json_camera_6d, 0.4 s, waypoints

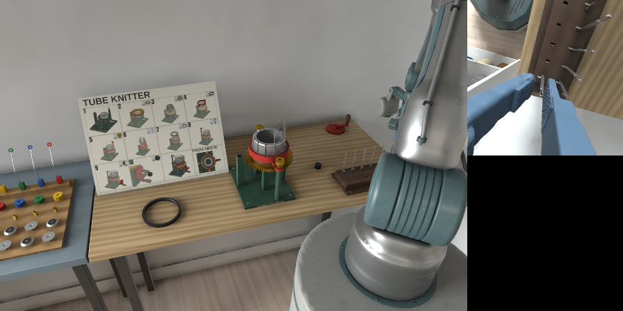R 504 -3 1045, 2 81 59, -25 -56 79, 17. Base. Camera 727, -3 -80 -60
{"arm": {"position": [0.504, -0.003, 1.045], "rotation": [-0.969, 0.163, -0.187, -0.247, -0.565, 0.787], "gripper": 0.017}, "base": [0.000, 0.000, 0.000]}

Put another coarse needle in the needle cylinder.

{"arm": {"position": [0.504, 0.005, 1.049], "rotation": [-0.969, 0.168, -0.182, -0.246, -0.569, 0.785], "gripper": 0.017}, "base": [0.000, 0.000, 0.000]}
